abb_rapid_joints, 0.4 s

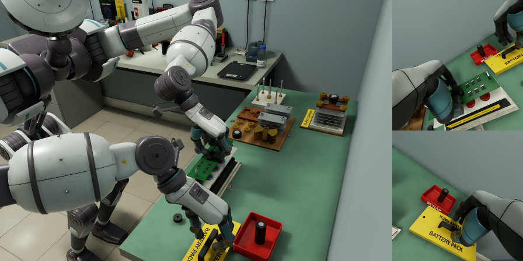R joints 134 56 -100 105 61 -63 59, 830 -262 69, 0 -1 -100, 100 -3 0, 28, tips 21 34 154, 33 82 154, 9 82 154. L joints 144 30 -108 117 58 -77 96, 728 -11 98, 5 1 -100, -100 -4 -5, 3, tips 25 -41 133, 28 -72 135, 9 -56 79. Torso joints 271. Base. Camera 1040 -680 674, -40 74 -54, 89 45 -5
T_ROB_R: MoveAbsJ [133.6,55.7,-100.0,105.2,61.3,-63.3,59.3], vmax, fine, tool0;
T_ROB_R: g_MoveTo 27.8;
T_ROB_R: Set_thumb [21.2,33.8,153.6];
T_ROB_R: Set_index [33.3,81.9,154.2];
T_ROB_R: Set_middle [8.8,82.1,154.4];
T_ROB_L: MoveAbsJ [144.2,30.4,-107.9,117.2,58.5,-76.6,95.6], vmax, fine, tool0;
T_ROB_L: g_MoveTo 2.6;
T_ROB_L: Set_thumb [24.7,-40.9,133.0];
T_ROB_L: Set_index [27.6,-72.1,134.9];
T_ROB_L: Set_middle [8.7,-55.7,79.1];
Set_torso [270.9];
Set_base [0.0,0.0,0.0];

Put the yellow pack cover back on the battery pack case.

T_ROB_R: MoveAbsJ [132.0,55.7,-100.1,105.0,59.8,-62.0,59.5], vmax, fine, tool0;
T_ROB_R: g_MoveTo 27.9;
T_ROB_R: Set_thumb [21.1,33.9,153.6];
T_ROB_R: Set_index [33.4,82.0,154.2];
T_ROB_R: Set_middle [8.9,82.8,154.7];
T_ROB_L: MoveAbsJ [144.3,30.4,-107.8,117.3,58.5,-76.7,95.7], vmax, fine, tool0;
T_ROB_L: g_MoveTo 0.0;
T_ROB_L: Set_thumb [25.8,-47.1,130.9];
T_ROB_L: Set_index [28.9,-64.4,130.3];
T_ROB_L: Set_middle [8.7,-54.9,79.7];
Set_base [-0.1,0.0,0.0];
